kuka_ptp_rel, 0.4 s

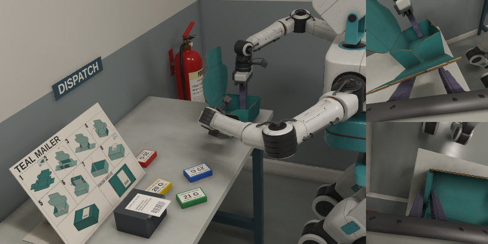R joints 103 25 -106 87 -76 77 -127, 504 -92 827, 1 6 -100, -10 99 6, 17. L joints 86 69 -94 100 -44 53 -87, 478 182 864, 13 -78 -61, -97 2 -24, 66. Torso joints 250. Base. Camera -100 1562 1698, 43 -78 -47, -90 -44 -9

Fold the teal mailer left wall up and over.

R: GRIP(0.0)
L: GRIP(66.3)
